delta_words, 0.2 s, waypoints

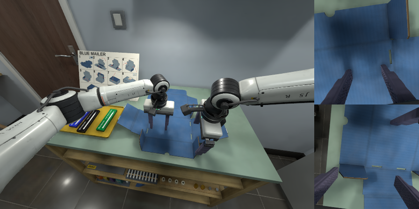R 172 421 268, 3 98 17, 15 -18 97, 126. L 9 484 365, 0 100 1, -99 0 14, 64. Base. Head 10 42. Camera 1319, 0 67 74, 100 0 0

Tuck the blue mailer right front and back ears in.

R right 2 up 7 away 16 tipaway 0 L down 18 tipaway 0 B500500500
